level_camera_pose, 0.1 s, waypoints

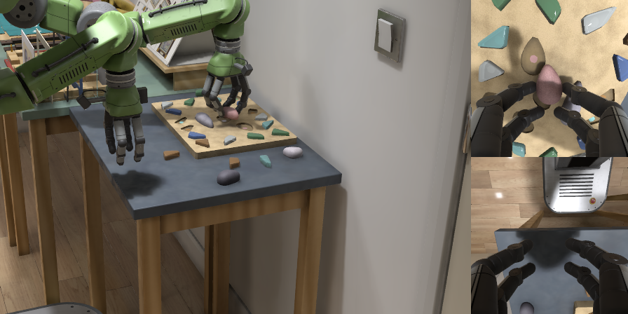R -214 681 1492, 2 100 0, -40 0 92, 41, tips 18 -29 146, 18 29 146, -18 28 146, -18 -28 146. L -8 703 1812, -2 100 0, -81 -2 -58, 31, tips 18 23 146, 18 -24 147, -18 -14 144, -18 14 144. Base. Camera 757, 1 42 91, 100 -2 0
R447670623502600500460500592041t500500500i500500500m500500500r500500500 L498676703498600500419498442031t500500500i500500500m500500500r500500500 B500500500

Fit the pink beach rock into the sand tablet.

R446670623502600501461500592041 L504678702499600500412499452017t500493498i500510498r500501500
